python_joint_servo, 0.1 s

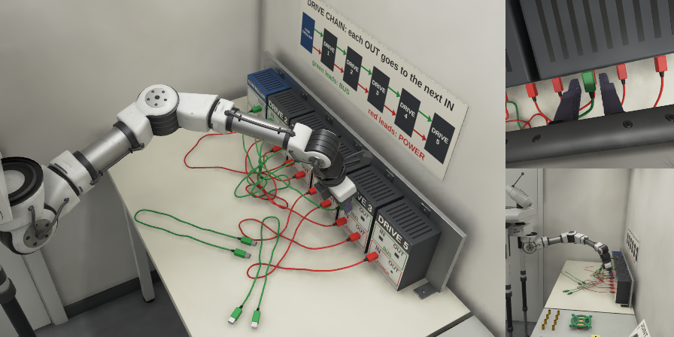R joints -26 103 100 74 -88 -70 -53, 930 -105 115, 38 2 -92, 6 -100 0, 27. Torso joints 610. Base. Camera 337 -820 1053, 32 66 -68, 90 -43 1
arm.servo_j([-0.460, 1.804, 1.746, 1.299, -1.530, -1.221, -0.932])
arm.gripper.move(0.027)
torso.move(0.610)
base.move(0.000, 0.000, 0.000)

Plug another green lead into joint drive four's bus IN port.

arm.servo_j([-0.482, 1.822, 1.730, 1.338, -1.536, -1.233, -0.943])
